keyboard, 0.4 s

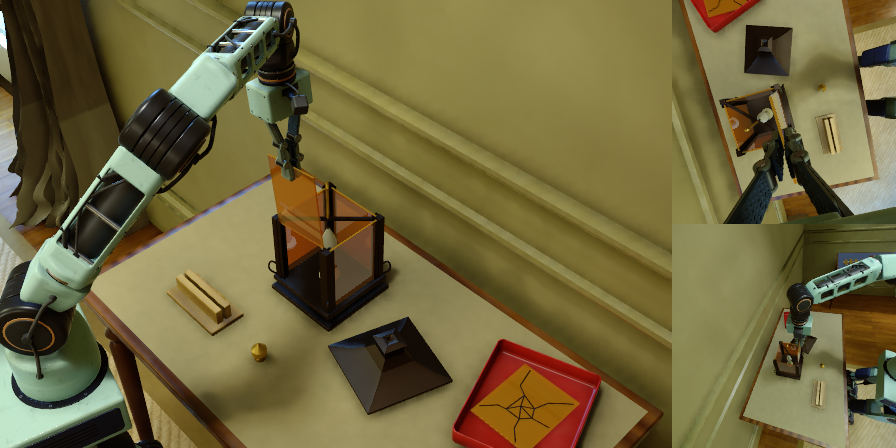R -96 936 1204, 7 99 -7, -72 0 -69, 3. Base. Camera 1285, -1 66 75, 100 2 0

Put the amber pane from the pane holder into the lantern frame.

> d5 f6 s3 i2 j1 x3
